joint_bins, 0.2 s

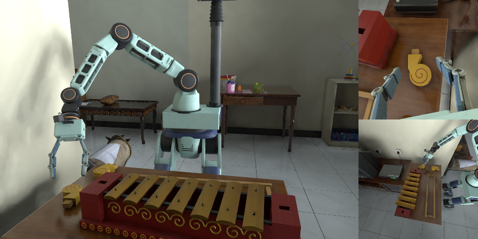R joints 67 52 30 94 24 26 89, 557 -323 814, 56 20 -81, 34 -94 0, 86. Torso joints 301. Base. Camera 1343 207 1202, -96 -18 -23, -18 98 -1

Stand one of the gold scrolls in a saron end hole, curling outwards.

130 133 129 130 128 124 124 160 128 128 128 128
